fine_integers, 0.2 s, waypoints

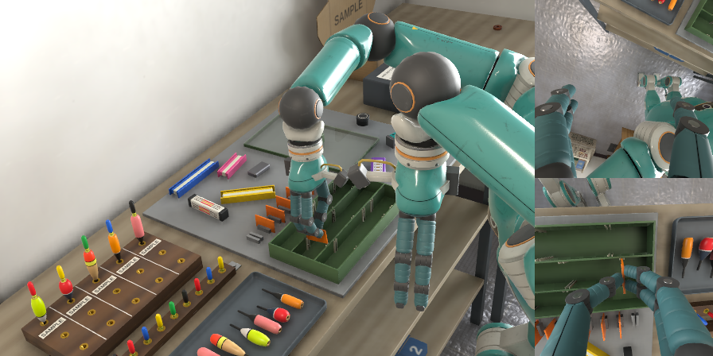R 472 56 852, -8 12 -99, 33 94 8, 0, tips 0 -8 145, 12 7 146, -12 7 146. L 267 337 1058, 0 0 -100, 0 -100 0, 126, tips 0 75 145, 12 -74 147, -12 -74 147. Base. Camera 220 986 1626, 28 -78 -56, -96 -28 -9
47190,5637,85246,-5060,-29967,-1531,0,0,-797,14463,1152,663,14607,-1151,670,14616,26701,33718,105824,31410,1,4,12610,0,7513,14545,1151,-7404,14656,-1152,-7404,14655,0,0,0

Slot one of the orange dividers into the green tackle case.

47158,5661,84797,-5085,-30220,-1506,7,0,590,13757,1152,-448,14085,-1152,-447,14086,26708,33721,105820,31409,1,2,12610,0,7513,14545,1152,-7404,14656,-1152,-7404,14655,-6,2,2
